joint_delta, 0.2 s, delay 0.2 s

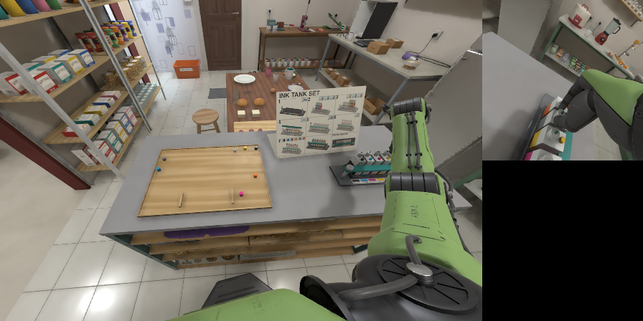R joints 45 55 50 -89 63, 446 -730 124, -1 -5 -100, -20 -98 5, 4, tips 15 32 124, 16 58 126, 7 44 67, -10 41 59. Torso joints 691. Base. Camera 127 -17 584, 65 -14 -75, -21 -98 0

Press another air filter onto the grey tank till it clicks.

R489494487521510496t501516495i502485494m500500497r500502497 B500500500
